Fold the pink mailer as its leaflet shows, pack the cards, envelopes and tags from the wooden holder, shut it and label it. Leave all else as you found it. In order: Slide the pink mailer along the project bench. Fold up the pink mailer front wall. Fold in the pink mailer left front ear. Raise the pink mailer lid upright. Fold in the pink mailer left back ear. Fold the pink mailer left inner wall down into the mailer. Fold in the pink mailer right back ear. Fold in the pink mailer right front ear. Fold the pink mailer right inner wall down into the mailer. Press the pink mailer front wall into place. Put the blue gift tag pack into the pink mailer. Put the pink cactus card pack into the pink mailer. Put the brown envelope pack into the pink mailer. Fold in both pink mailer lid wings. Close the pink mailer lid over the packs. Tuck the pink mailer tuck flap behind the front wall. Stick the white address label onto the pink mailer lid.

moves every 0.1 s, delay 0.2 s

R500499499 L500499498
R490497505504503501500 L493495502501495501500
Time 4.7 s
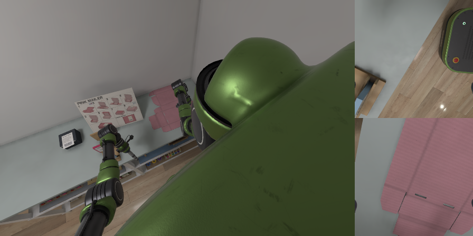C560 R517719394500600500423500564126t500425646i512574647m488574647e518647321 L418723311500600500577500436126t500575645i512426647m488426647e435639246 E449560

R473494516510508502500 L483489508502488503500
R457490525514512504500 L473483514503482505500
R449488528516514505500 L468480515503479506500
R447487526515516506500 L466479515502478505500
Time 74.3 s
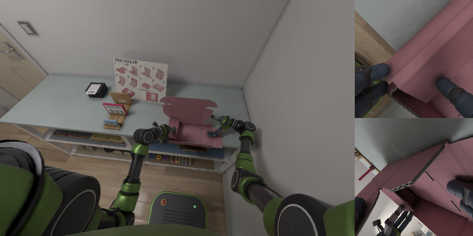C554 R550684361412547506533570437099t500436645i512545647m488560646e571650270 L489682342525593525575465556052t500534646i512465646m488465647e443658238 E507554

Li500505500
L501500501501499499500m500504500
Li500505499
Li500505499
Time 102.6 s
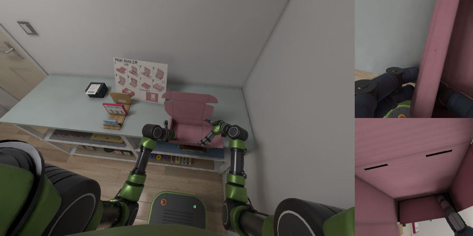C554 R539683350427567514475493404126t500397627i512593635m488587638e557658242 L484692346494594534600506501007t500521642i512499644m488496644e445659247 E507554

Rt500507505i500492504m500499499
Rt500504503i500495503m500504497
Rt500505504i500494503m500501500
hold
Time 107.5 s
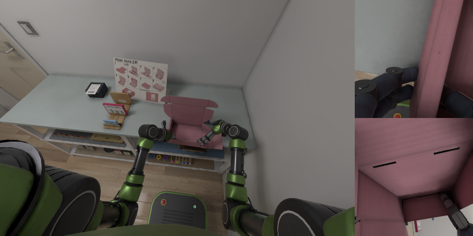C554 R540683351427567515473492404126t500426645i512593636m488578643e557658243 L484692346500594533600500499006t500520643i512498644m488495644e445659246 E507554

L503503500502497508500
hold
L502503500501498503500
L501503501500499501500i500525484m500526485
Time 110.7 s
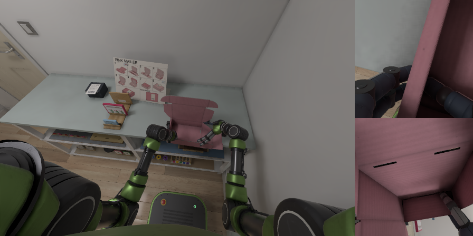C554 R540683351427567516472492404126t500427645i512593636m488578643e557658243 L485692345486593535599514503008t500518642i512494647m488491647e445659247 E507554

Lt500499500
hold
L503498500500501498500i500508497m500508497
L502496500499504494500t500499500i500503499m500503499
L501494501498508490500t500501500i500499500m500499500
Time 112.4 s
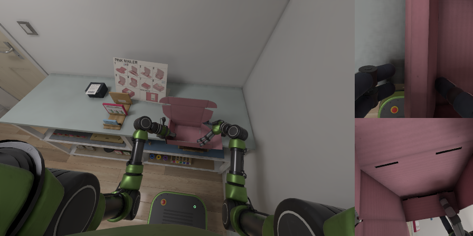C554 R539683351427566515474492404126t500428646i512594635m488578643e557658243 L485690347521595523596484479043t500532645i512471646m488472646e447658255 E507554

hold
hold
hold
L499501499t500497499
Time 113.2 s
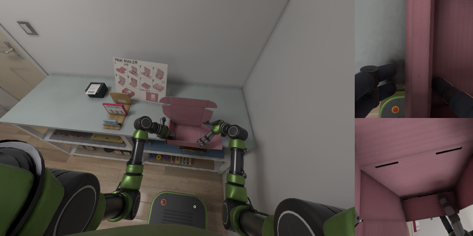C554 R539683351427566515474492404126t500428646i512595635m488578643e557658243 L485690347520595522597485479037t500527645i512473646m488473647e447658255 E507554

Lt500498500
hold
Lt500501500i500508500m500508500
Lt500490501i500506502m500506502
Lt500491501i500506501m500506501
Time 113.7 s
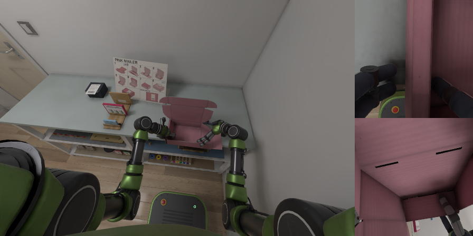C554 R539683351427566515474492404126t500428646i512595635m488578643e557658243 L485690347520595522597485479036t500527645i512473646m488473647e447658255 E507554

Li500507500m500508500
Li500509499m500509499
Li500509499m500508499
hold
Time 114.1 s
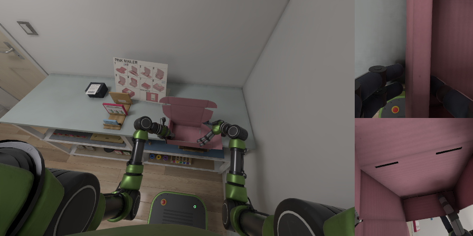C554 R539683351427566515474492404126t500428646i512595635m488578643e557658243 L485690347520595522597485479022t500521647i512481647m488482648e447658255 E507554

Li500508499m500507499
Li500510498m500509498
Li500511497m500511496
Li500512496m500512495
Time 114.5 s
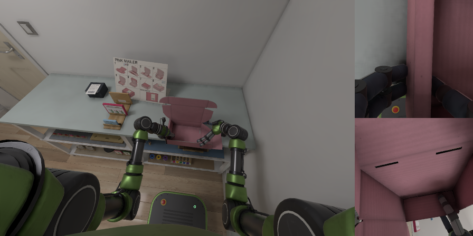C554 R539683351427566515474492404126t500428646i512595635m488578643e557658243 L485690347520595522597485479017t500520647i512486648m488487648e447658255 E507554

Li500511495
hold
hold
hold
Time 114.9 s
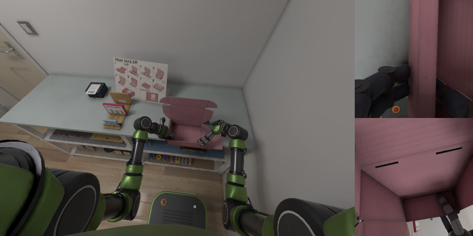C554 R539683351427567515474493404126t500428646i512595635m488578643e557658243 L485690347519596522597485479013t500520647i512489647m488490647e447658255 E507554

L502499500t500496498i500501500m500499500
L501499500t500484493i500509496m500509496
L501500500500500501500t500472486i500519491m500519491
L500501500501500502500t500467481i500528485m500528485
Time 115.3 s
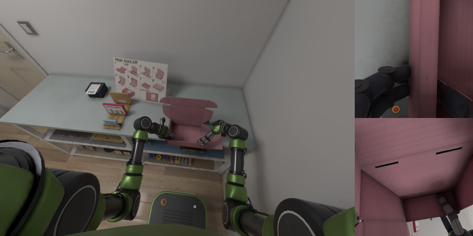C554 R539683351427566514474492404126t500429646i512595635m488578643e557658243 L485690347519596522597485479013t500520647i512489647m488490646e447658254 E507554

L501501500501499503500t500470483
L501502500501499504500t500471483i500527485
L502503500500499505500
L502504500500499505500t500471484
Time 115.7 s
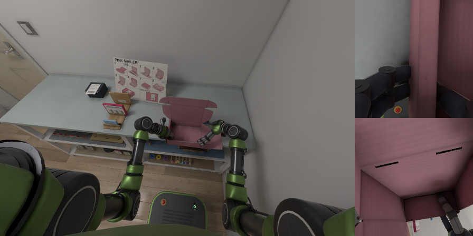C554 R539683351427566515474493404126t500429646i512595635m488578643e557658243 L485691347517596523597488480006t500514644i512491646m488491646e447658254 E507554

L502505500501499505500
L501506500501499505500
L501506500
hold
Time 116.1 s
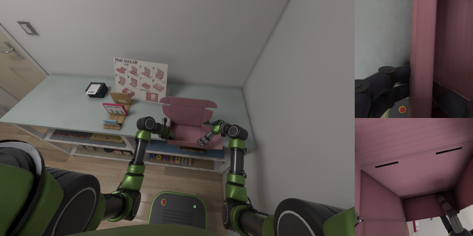C554 R539683351427566515474493404126t500428646i512595635m488578643e557658243 L485691348510596524598494481006t500514644i512490646m488491646e447658255 E507554

hold
L501508500500500502500t500473485m500527485
L501509500500500503500
L501511500500499505500t500471483i500525487m500525487
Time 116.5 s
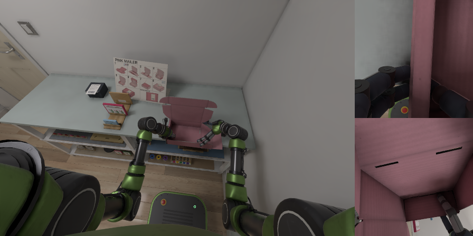C554 R539683352427566515474493404126t500429646i512595635m488578643e557658243 L485691348508597525598497481006t500514644i512490646m488491646e447658255 E507554

L501512500500499505500
L501514500500499505500
L500515500499499505500
hold
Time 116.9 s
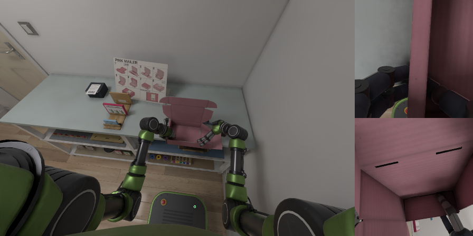C554 R539683352427566515474493404126t500428646i512595635m488578643e557658244 L485691348503596526598502482005t500513643i512490646m488490646e447659256 E507554

hold
hold
L499515500496500501500
L499515501493500502500
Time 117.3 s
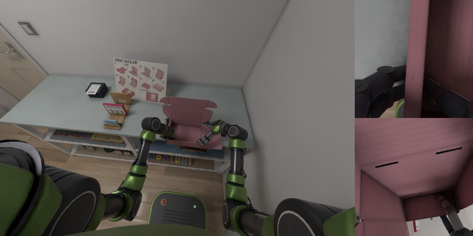C554 R539683352427566515474493404126t500428646i512595635m488578643e557658244 L485692348499596526598505483005t500512642i512489646m488490646e447659256 E507554

L499515501490500503500
L499515501489501504500
L499515501489501504500
L499515501489501504500
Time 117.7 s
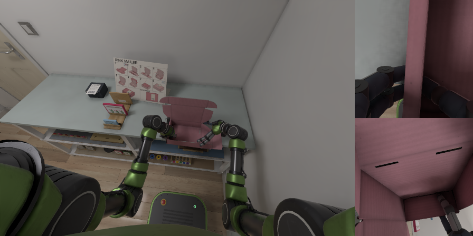C554 R539683352427566515474493404126t500429646i512595635m488578643e557658244 L485692348497598520598507483005t500512642i512489646m488490646e448658259 E507554

L499516501489500504500
L499516501489500504500
hold
L498515500494500501500
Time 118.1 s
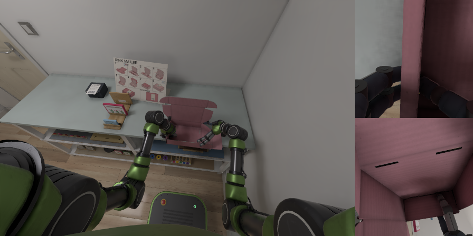C554 R539683352427566515474493404126t500428646i512595635m488578643e557658244 L485692349493599510598509481005t500511641i512488646m488489646e450657266 E507554

hold
hold
hold
L498510499500499495500t500477488i500526488m500525487
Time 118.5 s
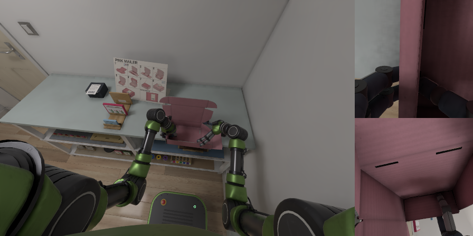C554 R539683352427566515474493404126t500429646i512595635m488578643e557658244 L486692349491599506598510481005t500511641i512488646m488489647e451657269 E507554

L497506499503499490500t500478489i500524489m500524488
L497502498505498486500t500479490i500523490m500523489
L498498498506498486500t500479490m500522489
L499498499504498489500t500479490i500522491
Li500521491m500521490
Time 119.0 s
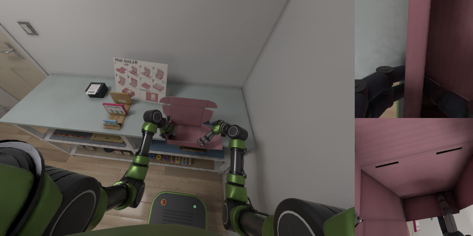C554 R539683351427566515474492404126t500429646i512595635m488578643e557658243 L485691348498600509598504482006t500511642i512488646m488489647e449657265 E507554

hold
L501499499
hold
Lt500483492i500515493m500515493
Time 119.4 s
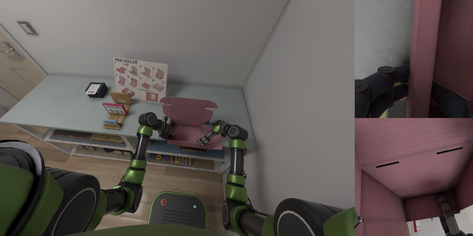C554 R539683351427566515474493404126t500429646i512595634m488578643e557658242 L485691347508599513599494484006t500513643i512489646m488489647e448658261 E507554

Lt500494498i500505498m500505498
L501498500500500498500t500501500i500499500m500499500
L501497500499500497500t500502500i500498500m500498500
L501497500500501496500t500503500i500498500m500498500
L503495500501501496500t500504500i500497500m500497500
L505493501504501495500t500514501i500486499m500486499
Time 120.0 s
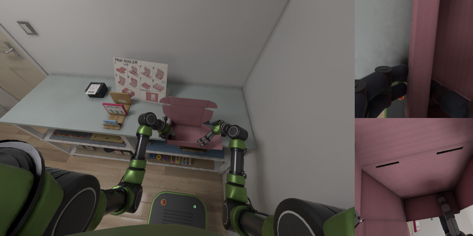C554 R539683351427566515474493404126t500429646i512595635m488578643e557658242 L485690347510599512598492484013t500515644i512486647m488486647e448658260 E507554

L507491504507501494500t500522501i500480498m500480498
L508490508511501494500t500518501i500481498m500482498
L507492512514501495500t500506501i500492500m500492500
L506494515516500496500t500498500i500500501m500500501
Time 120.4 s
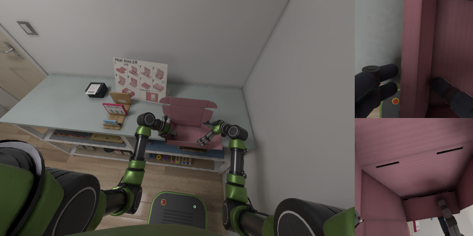C554 R539683351427566515474493404126t500429646i512595634m488578643e557658242 L487688348517597517597487482044t500532645i512471646m488471646e448658260 E507554

L504497517516500497500
L503498519516500498500t500498500i500503500m500502500
L502500520516500498500
L502502521516499498500
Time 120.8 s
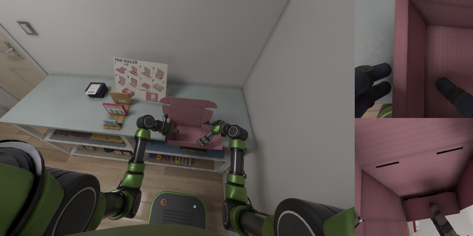C554 R539683351427566515474493404126t500429646i512595635m488578643e557658243 L490686354521591534597486479049t500533645i512467647m488467647e447658256 E507554

L501504521515499499500
L499505520514499500500
L493507516512498501500
L489509511509498502500
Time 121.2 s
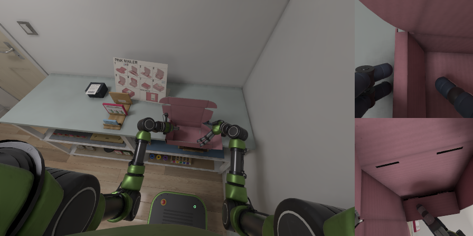C554 R539683351427566515474493404126t500429646i512595634m488578643e557658243 L491687362523583550597488477048t500533645i512468646m488468647e447658254 E507554

L490508506505498502500
hold
hold
L499500499
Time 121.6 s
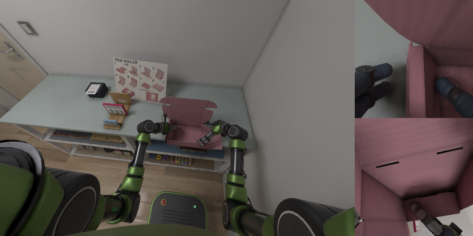C554 R539683351427566515474493404126t500429646i512595634m488578643e557658243 L488689366520578559597491478048t500533645i512468646m488468647e446659253 E507554

hold
Lt500501500i500509500m500509500
Lt500494500i500509502m500509502
Lt500487501i500509501m500509501
Lt500487501i500510500m500510500
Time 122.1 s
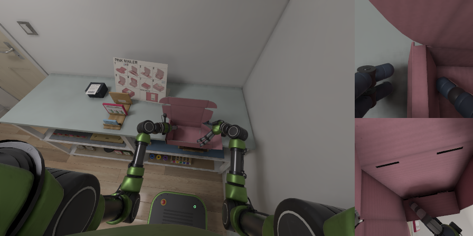C554 R539683351427566515474493404126t500429646i512596634m488578643e557658243 L487689366520578559597492478045t500534645i512472647m488472647e446659253 E507554

Li500512499m500512499
Li500510499m500511499
Lm500507499
Li500504499
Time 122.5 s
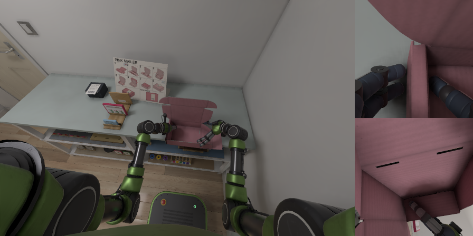C554 R539683351427566515474493404126t500429646i512595634m488578643e557658243 L488689366520578559597492478025t500524647i512482647m488482647e446659253 E507554

Li500506499m500504499
Li500508498m500506498
Li500509498m500507498
Li500509498m500507498
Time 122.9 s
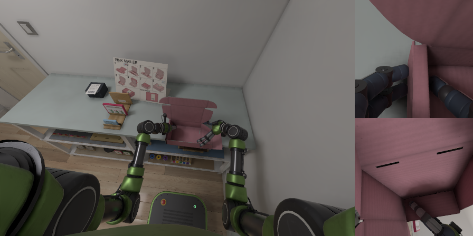C554 R539683351427566515474493404126t500429646i512596634m488578643e557658243 L487690366520578559597492478019t500523647i512487647m488487647e446659253 E507554

Li500509497m500507497
hold
hold
hold
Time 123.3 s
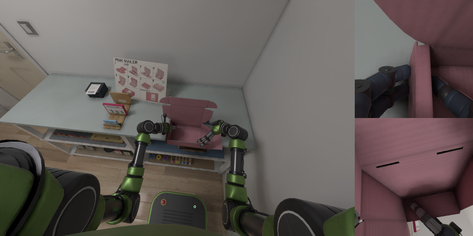C554 R539683351427566515474493404126t500429646i512596634m488578643e557658243 L487689366519578559597492479016t500523647i512490647m488490646e447659253 E507554

L502500499501499501500i500498499m500498500
L503500498503498501500i500497499m500496501
L503500498504498502500i500496499m500496501
L502499498505498502500
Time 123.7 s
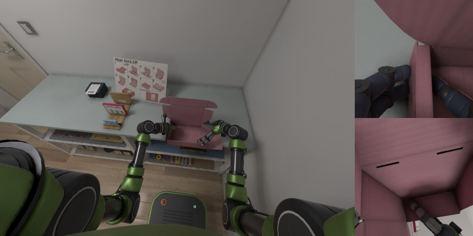C554 R539683351427566515474493404126t500429646i512596634m488578643e557658243 L487690366519578560598493479017t500523647i512488647m488489646e447659252 E507554

L501499498504498502500i500502499m500501500
L501500498504498502500i500506500m500505500
L501500499503498502500
hold
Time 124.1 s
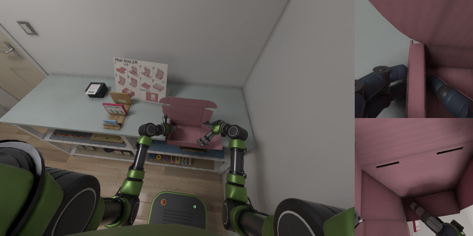C554 R539683351427566515474493404126t500429646i512595634m488578643e557658243 L488689366515575564598496481019t500522647i512485646m488485647e446659250 E507554

Li500504499m500504498
Li500506498m500506496
Li500508497m500506495
Lt500488499i500512497m500510496
Lt500477494i500516496m500515496
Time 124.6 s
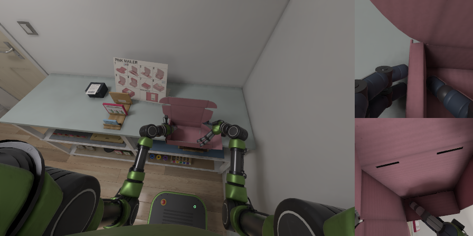C554 R539683351427566515474493404126t500430646i512596634m488578643e557658243 L488689366513574566598498483018t500522647i512486647m488487647e446659248 E507554

Li500516496m500515497
Li500517495
Li500519492m500516496
Li500521490m500517494
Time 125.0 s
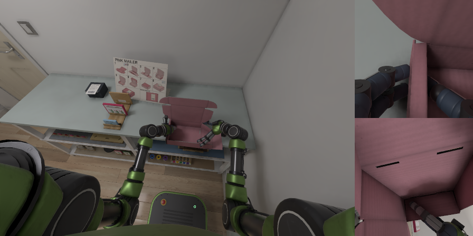C554 R539683351427566515474493404126t500429646i512596634m488578643e557658243 L488690366513574566599498483007t500513647i512489648m488489647e446659248 E507554

Lm500519493
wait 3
L502500499502501499500
L502501498505500499500
L501501498507500499500
L501501498508500499500
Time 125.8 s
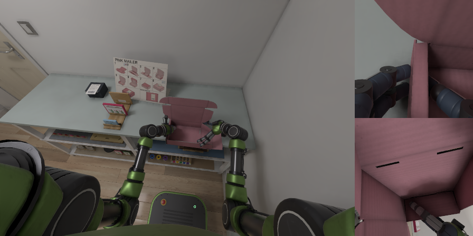C554 R539683351427566515474493404126t500429646i512596634m488578643e557658242 L488689366513573567598498483007t500514647i512490648m488490648e446659248 E507554

L501502498508500499500
L502502498508500499500
L502502498509500499500
L501502498508500499500
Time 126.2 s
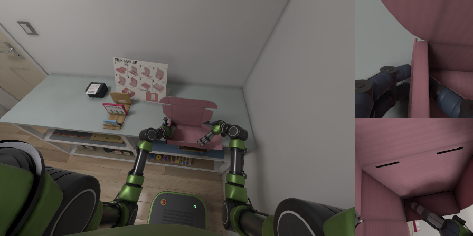C554 R539683351427566515474493404126t500429646i512596634m488578643e557658243 L488690366513567573599499483007t500514647i512491648m488491648e445659245 E507554

L501502498506500499500
hold
hold
hold
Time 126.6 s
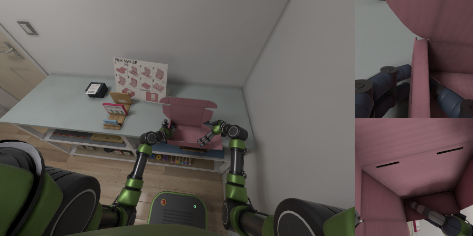C554 R539683351427566515474493404126t500429646i512596634m488578643e557658243 L487690366513561578599499484007t500515647i512491648m488491648e444658241 E507554

L502502499502500499500
L501504500503500499500
L501505500505500499500
L501506500505501499500
L501507500505501499500
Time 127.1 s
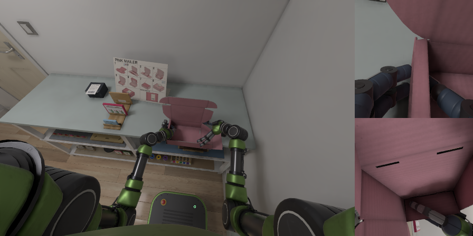C554 R539683351427566515474493404126t500429646i512596634m488578643e557658243 L488690366513559580599499484007t500515647i512491648m488491648e444658240 E507554

L501508501505500499500
L501509501506500499500
L501511501507500499500
hold
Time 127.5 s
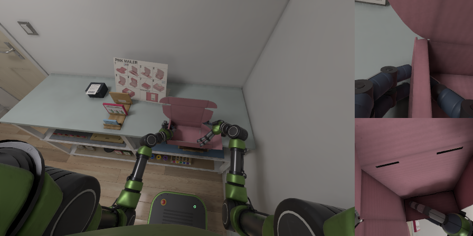C554 R539683351427566515474493404126t500429646i512595634m488578643e557658243 L487690367514556581599499484007t500515647i512491648m488491648e444658240 E507554

hold
hold
Li500500498m500500498
Li500500497m500499497
Lm500498497
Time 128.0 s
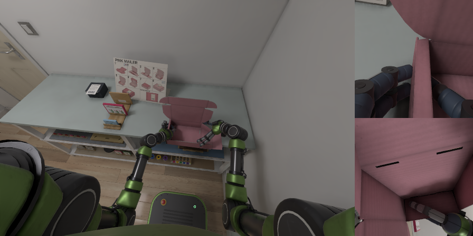C554 R539683352427566515474493404126t500429646i512595635m488578643e557658244 L487690367514556582599499484007t500516647i512492648m488492648e444658240 E507554

L501511501509500499500i500504496m500502497
L500512501511499499500i500508496m500506497
L500513501513499499500i500511496m500510498
L500514502514499499500
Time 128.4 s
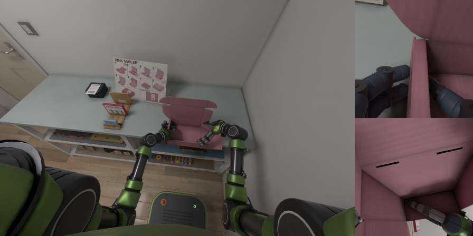C554 R539683352427566515474493404126t500429646i512595635m488578643e557658244 L488690367515556581598498482008t500513647i512488646m488488646e444658240 E507554

L500516502514498498500
L500519503512497495500i500506501m500505501
Li500509501m500506501
Li500511500m500508500
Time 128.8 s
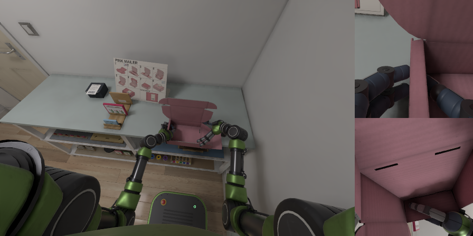C554 R539682352427566516474494404126t500430646i512595635m488578643e557658244 L487689368515549586598504481007t500514647i512489646m488490646e443658240 E507554

Li500515496m500511497
Li500518492m500513494
Li500517492
hold
L500526503502497495500
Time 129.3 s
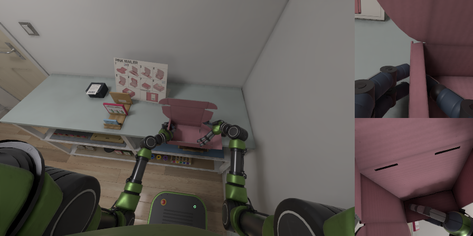C554 R539682352427566516474494404126t500430647i512595635m488578643e557658244 L488688368515546587598504481007t500514647i512489649m488490649e443658239 E507554

L500527503500497495500
L500528503499497495500
L500528503498497495500
L500529502498497495500
L501529502498497494500
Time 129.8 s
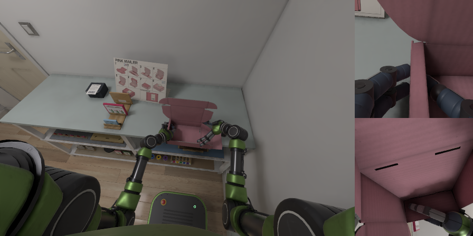C554 R539683352427566515474493404126t500430646i512595635m488578643e557658244 L487689368515549586598504481007t500514647i512490649m488491648e443658240 E507554

L501527501500498494500i500502497m500501498
L501526501i500501496m500500497
R498501502500500500500 L498501502500500500500i500500497
Li500504496m500504496
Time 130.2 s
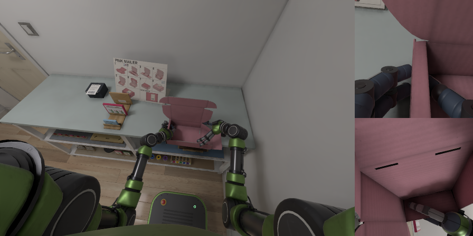C554 R539683352426566513473490404126t500429646i512595635m488578643e557658245 L487690368513555582598502482007t500515647i512491648m488491648e443658242 E507554

Li500507496m500506497
Rt500511502i500485509 Li500512496m500510497
Rt500510502
R501501498 L500500500
